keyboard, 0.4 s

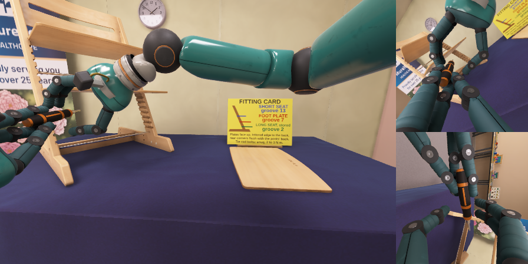R -263 36 326, -87 50 5, -50 -87 3, 46, tips 0 -32 145, 12 31 147, -12 32 146. L -258 60 280, 1 -7 100, 71 71 4, 0, tips 0 -14 147, 12 -42 157, -12 -19 157. Base. Head -46 12. Camera 289, 0 20 98, 100 0 0

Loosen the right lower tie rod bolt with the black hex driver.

R> d15 r8 L> thumb 0 -1 -4 index 0 1 -1 middle 0 -1 1
